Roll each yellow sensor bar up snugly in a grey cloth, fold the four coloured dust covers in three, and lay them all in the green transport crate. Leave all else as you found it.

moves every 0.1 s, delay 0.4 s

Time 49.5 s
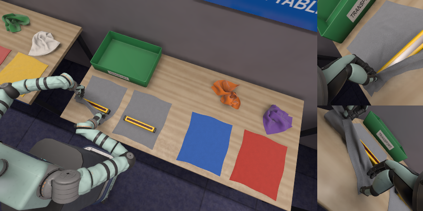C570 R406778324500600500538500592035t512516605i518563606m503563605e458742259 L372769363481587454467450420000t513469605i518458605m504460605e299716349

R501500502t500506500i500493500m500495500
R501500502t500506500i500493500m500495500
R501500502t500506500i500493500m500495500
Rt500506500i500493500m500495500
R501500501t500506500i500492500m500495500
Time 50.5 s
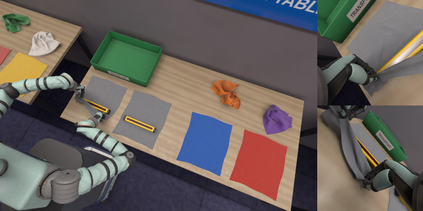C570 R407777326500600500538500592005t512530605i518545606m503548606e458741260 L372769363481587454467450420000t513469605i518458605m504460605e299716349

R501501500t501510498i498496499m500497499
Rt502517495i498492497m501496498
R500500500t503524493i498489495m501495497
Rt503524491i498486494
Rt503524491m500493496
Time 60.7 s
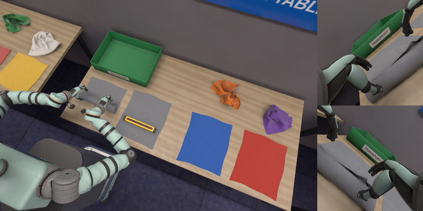C570 R416765349494597521538482591056t513505604i518574605m503573605e459739263 L378765364519598510462517409056t513495605i518426605m504427605e286727342

R499498497 L499498498 B501500500
R498499496 L498498496 B503500500
R497499495 L497499494 B505500499
R496499493 L496500493500499500500 B508500499
R496499491500499500500 L495499491 B510500499
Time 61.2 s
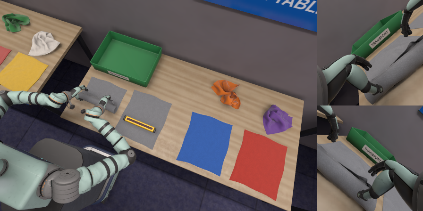C570 R415765349494598521538483591056t513505604i518574605m503573605e459739263 L378765364519598510462517409056t513495605i518426605m504427605e286727342

R495499490 L495499489 B511500499
R494499488 L494499487 B512500499
R493498486 L493498486 B514500498
R493498486 L493498485 B515500498
R493499486 L493499486500499500500e496503497 B515500499
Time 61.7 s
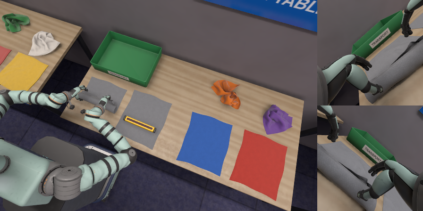C570 R415765349494598521538483591056t513505604i518574605m503573605e460740265 L378765364520598510462517409056t513495605i518426605m504427605e286729345

R493499486500499500500 L492499486e496503497 B515500499
R493499486 L492499485e495504496 B516500498
R493499485 L493499485e496504496 B515500498
R493499487 L494499486 B514500498
R494498488 L494498487 B513500499
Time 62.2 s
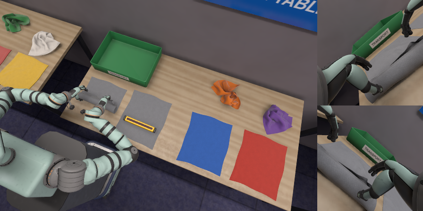C570 R415765349494597522538482591056t513505604i518574605m503573605e463743268 L378765364520597510463517409056t513495605i518426605m504427605e286731350

R495498489 L495498489 B511500499
R495499490 L495499490 B510500499
R496499492 L496498491 B508500499
R497498495 L497498494500499500500 B506500499
R498498496 L498499496
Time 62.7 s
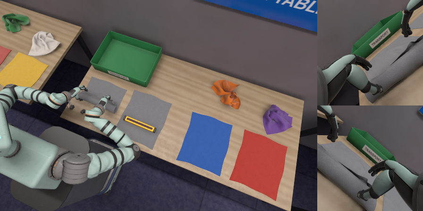C570 R415765349494597521538482591056t513505604i518574605m503573605e464746270 L378765364520598510462517409056t513495605i518426605m504427605e288734355

B501500500
hold
R499499499
hold
hold
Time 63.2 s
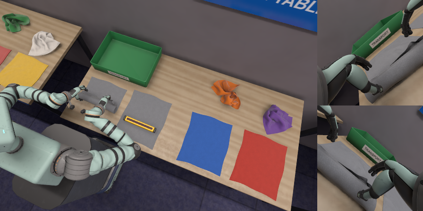C570 R415765349494597521538483591056t513505604i518574605m503573605e464747271 L378765364520598510463517409056t513495605i518426605m504427605e288735357

hold
hold
R499501498 L500502498
R499505498 L500505498
R500509498 L499509498
